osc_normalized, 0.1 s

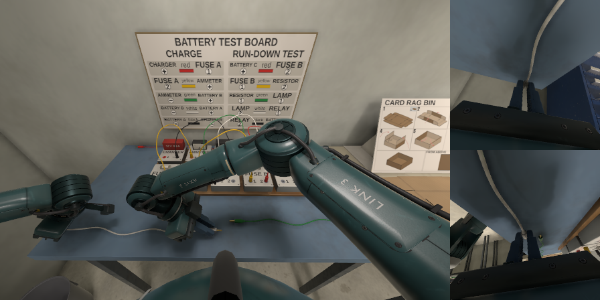R 315 45 29, -2 -63 -78, 100 -4 0, 10. L 314 473 29, -4 63 -77, -100 -7 -1, 10. Base. Head 0 38. Camera 116 1 469, 79 0 -62, 0 -100 0

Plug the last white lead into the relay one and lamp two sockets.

[0.017, -0.063, 0.071, 0.070, -0.036, -0.039, 0.99, 0.018, -0.068, 0.066, -0.078, -0.037, 0.020, 0.99, 0.000, 0.000, 0.000, 0.000, 0.000]
